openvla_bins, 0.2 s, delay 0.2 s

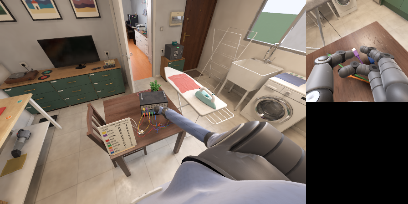R 238 172 1184, 73 38 58, -3 86 -52, 0, tips 0 -20 169, 15 17 178, -15 -25 119. Base. Camera 1736, 0 -72 -69

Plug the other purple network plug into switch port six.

128 128 128 128 129 127 0 128 128 128 128 128 128 128 128 128 128 128 128
